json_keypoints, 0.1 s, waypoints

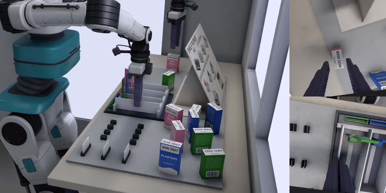R 403 -65 59, 0 0 -100, 7 100 0, 2. L 495 436 147, 0 0 -100, -26 -97 0, 42. Base. Camera 584 -1228 632, -12 90 -42, 99 15 5
{"right": {"points": [403.4, -65.1, 179.4, 402.2, -76.0, 59.4, 403.6, -54.3, 59.4]}, "left": {"points": [494.6, 435.6, 267.1, 487.1, 405.6, 147.1, 503.3, 465.4, 147.2]}, "base": [0.0, 0.0, 0.000]}

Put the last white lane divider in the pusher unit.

{"right": {"points": [405.3, -65.9, 174.2, 401.4, -75.8, 54.3, 402.8, -55.8, 54.3]}, "left": {"points": [494.7, 435.6, 266.9, 487.1, 405.6, 146.8, 503.4, 465.4, 146.9]}, "base": [0.0, 0.0, 0.001]}
